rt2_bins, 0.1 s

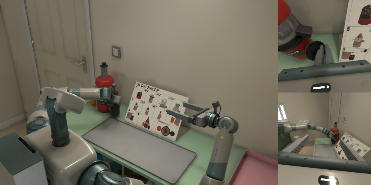R 616 -134 406, -3 100 -7, 99 2 -14, 128. L 781 490 116, 69 28 -66, 36 -93 -1, 8. Camera -309 -742 1057, 65 61 -46, 69 -73 1

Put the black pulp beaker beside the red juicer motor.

0 128 128 128 128 128 128 0 137 129 127 128 129 128 254
